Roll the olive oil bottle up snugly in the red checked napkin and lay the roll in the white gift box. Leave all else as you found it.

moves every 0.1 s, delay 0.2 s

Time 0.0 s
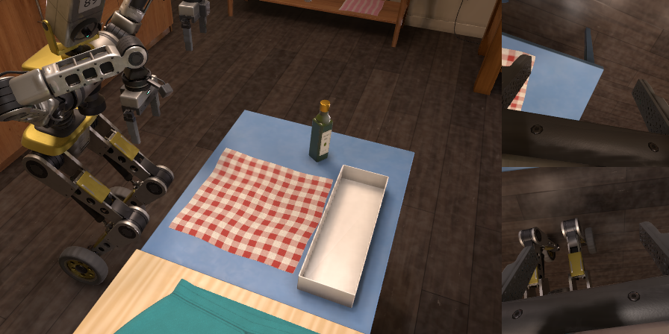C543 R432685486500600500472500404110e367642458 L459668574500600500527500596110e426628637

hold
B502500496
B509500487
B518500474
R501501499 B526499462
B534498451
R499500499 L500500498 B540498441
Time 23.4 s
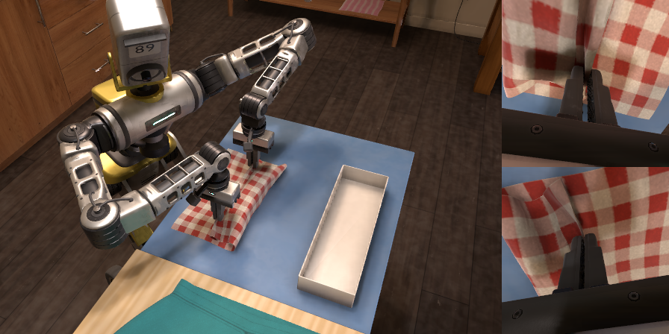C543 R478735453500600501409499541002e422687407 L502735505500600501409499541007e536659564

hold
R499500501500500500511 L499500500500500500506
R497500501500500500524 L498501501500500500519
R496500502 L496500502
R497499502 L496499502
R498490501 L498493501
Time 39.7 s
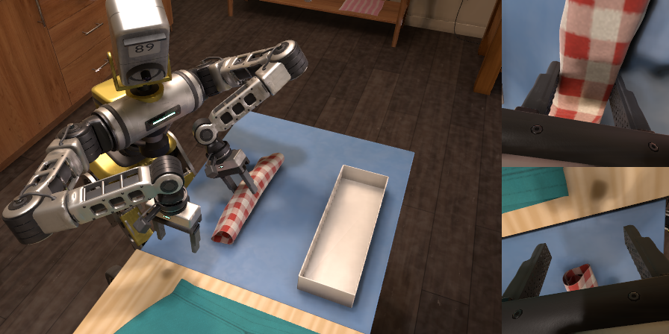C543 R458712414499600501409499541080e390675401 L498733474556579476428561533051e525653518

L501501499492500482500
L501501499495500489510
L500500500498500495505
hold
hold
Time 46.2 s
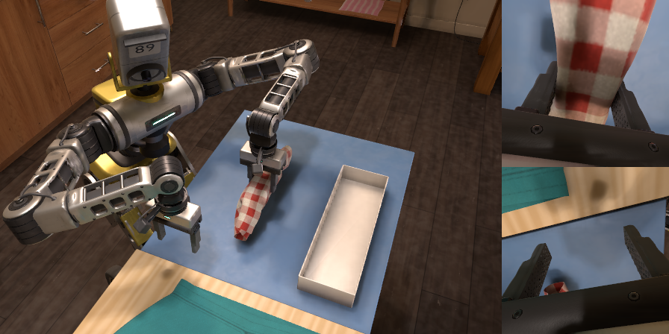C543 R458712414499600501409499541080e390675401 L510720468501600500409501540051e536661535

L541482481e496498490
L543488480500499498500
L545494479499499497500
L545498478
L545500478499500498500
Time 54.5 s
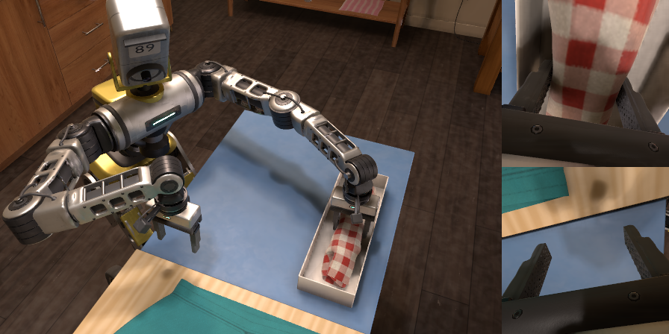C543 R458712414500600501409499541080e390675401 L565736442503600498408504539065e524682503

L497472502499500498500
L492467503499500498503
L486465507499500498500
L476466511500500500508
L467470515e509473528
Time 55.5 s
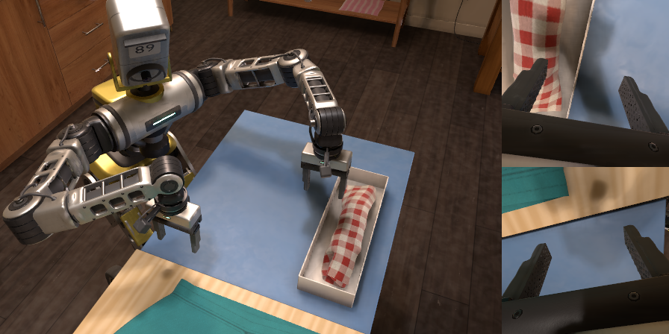C543 R458712414500600501409499541080e390675401 L544707451505600498408505539078e531662523

L495497502501500501500
hold
hold
hold
hold
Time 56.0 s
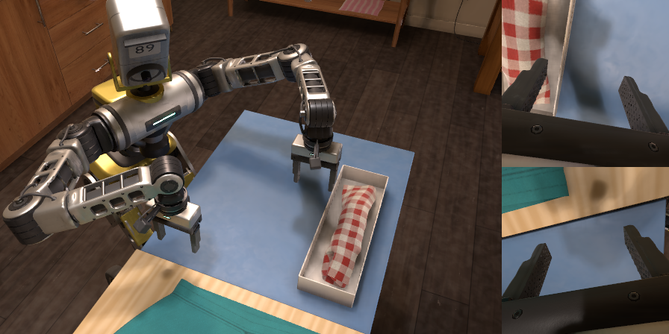C543 R458712414500600501409499541080e390675401 L539704453503600499408503539078e531659525

hold
hold
hold
hold
hold
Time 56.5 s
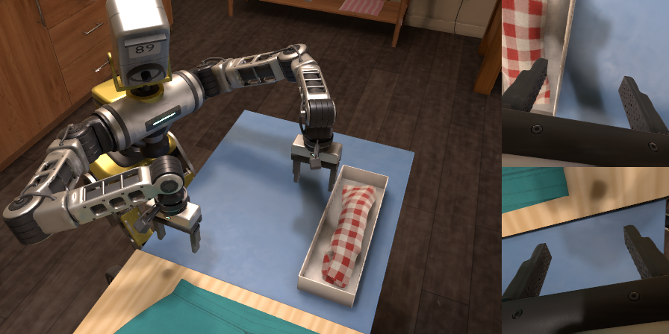C543 R458712414500600501409499541080e390675401 L540704453503600499408503539078e531659525

hold
hold
hold
hold
hold
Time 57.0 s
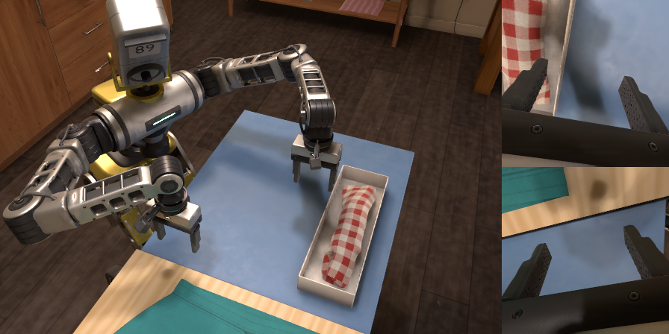C543 R458712414500600501409499541080e390675401 L540704453503600499408503539078e531659525

done
